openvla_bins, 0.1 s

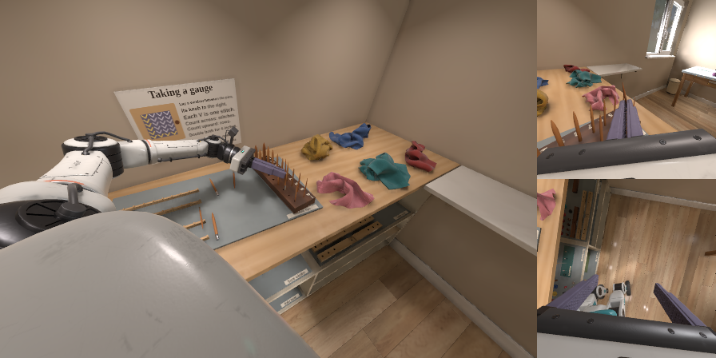R 344 240 48, 7 66 75, 51 62 -60, 128. L 47 -19 619, 94 35 1, -17 46 -87, 4. Base. Head 42 41. Camera 544, 0 -75 -66

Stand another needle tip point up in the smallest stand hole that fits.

128 128 128 128 128 128 255 131 130 130 139 135 135 0 128 128 128 128 128
